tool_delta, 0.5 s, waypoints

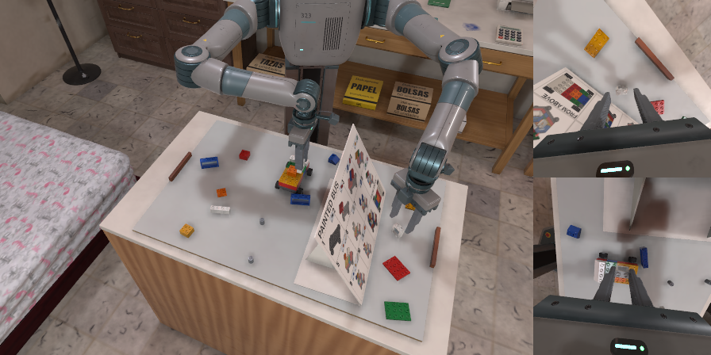R 93 883 843, 0 100 0, -40 0 -92, 31. L 381 937 644, 0 100 0, 49 0 -87, 54. Base. Camera 1876, -2 75 66, 100 2 0

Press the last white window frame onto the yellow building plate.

R499500519500500500469 L500499527500500499500
